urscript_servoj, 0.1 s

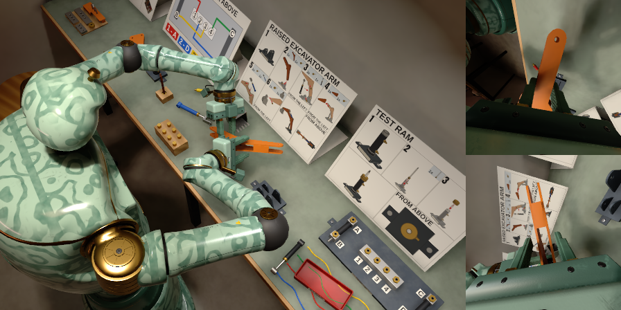R joints 87 18 -113 117 33 -95 22, 498 4 190, 87 25 -43, -28 -48 -83, 45. L joints 73 31 -76 78 133 -94 -17, 485 86 151, -26 -51 -82, 96 -2 -29, 29. Torso joints 377. Base. Camera 93 -598 1267, 28 46 -84, 85 -52 0
servoj([1.5240, 0.3226, -1.9798, 2.0405, 0.5796, -1.6633, 0.3908]) # right
rq_move(152) # right
servoj([1.2807, 0.5381, -1.3292, 1.3662, 2.3237, -1.6331, -0.3002]) # left
rq_move(187) # left
set_torso([0.377])
set_base([0.000, 0.000, 0.0000])

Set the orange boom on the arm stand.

servoj([1.5370, 0.3058, -2.0028, 1.9888, 0.5580, -1.6028, 0.3878]) # right
servoj([1.2800, 0.5404, -1.3271, 1.3691, 2.3245, -1.6313, -0.3019]) # left
rq_move(255) # left
